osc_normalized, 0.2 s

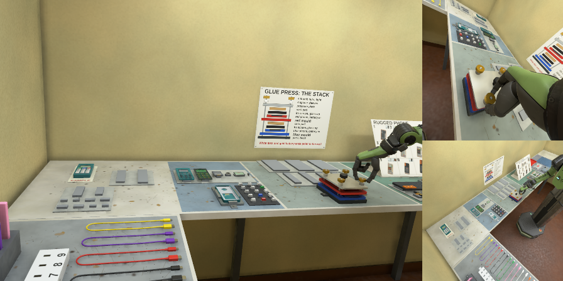R 295 -256 91, 3 0 -100, 98 -20 3, 15, tips 15 26 124, 16 68 125, 6 44 74, -10 40 66. Base. Camera 533 1052 478, 28 -93 -23, -95 -30 7

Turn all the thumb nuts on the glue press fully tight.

[0.000, 0.000, 0.000, 0.000, 0.000, 0.000, 0.63, 0.000, -0.015, 0.002, -0.006, 0.012, 0.000, 0.000, 0.000, 0.000, 0.000, 0.000, 0.000, 0.000, 0.000, 0.000]
